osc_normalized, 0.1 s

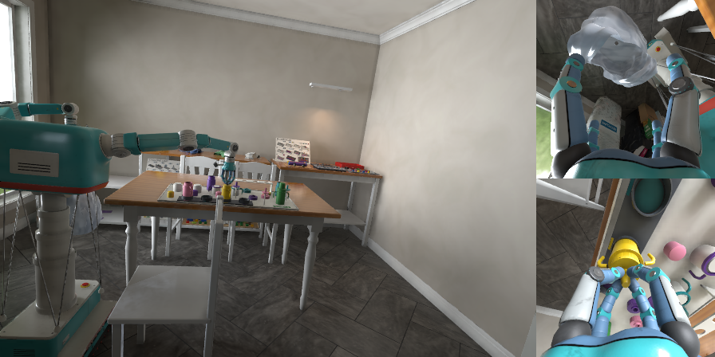R 304 -801 132, 0 1 -100, 95 -32 -1, 9, tips 0 -12 123, 12 0 123, 0 11 123, -11 0 123. L 397 135 247, 0 0 -100, 0 -100 0, 126, tips 0 73 123, 73 0 123, 0 -73 123, -73 0 123. Base. Camera -1403 -840 509, 98 -12 -19, -10 -99 12

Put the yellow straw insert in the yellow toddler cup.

[0.000, 0.000, 0.000, 0.000, 0.000, 0.000, 0.78, 0.000, -0.008, 0.000, 0.015, 0.000, 0.001, 0.000, 0.009, 0.002, -0.009, 0.000, 0.001, 0.000, 0.000, 0.000, 0.000, 0.000, 0.000, -1.00, 0.000, 0.000, 0.000, 0.000, 0.000, 0.000, 0.000, 0.000, 0.000, 0.000, 0.000, 0.000, 0.000, 0.000, 0.000]
